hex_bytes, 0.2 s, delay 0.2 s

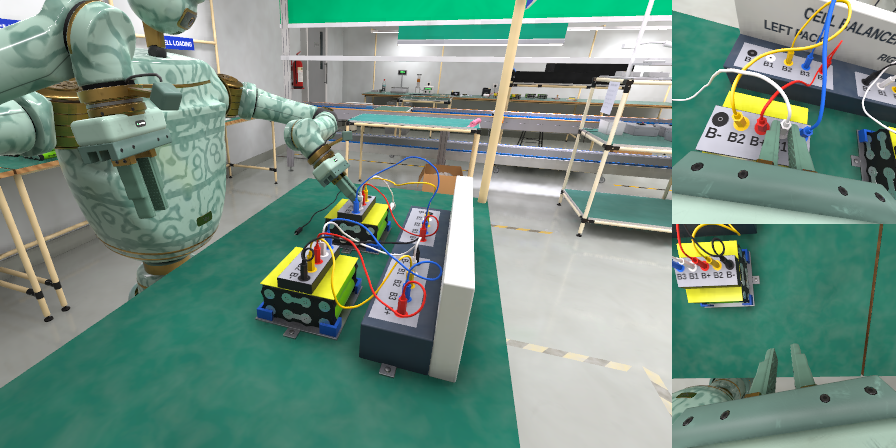R -249 178 452, 15 99 -3, -14 -1 -99, 20. L 57 308 851, 66 71 -23, -33 0 -94, 13. Base. Camera 431, 1 41 91, 100 -1 0

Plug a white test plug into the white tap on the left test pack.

800800800800800800D137D4801828800800800FF9800800800
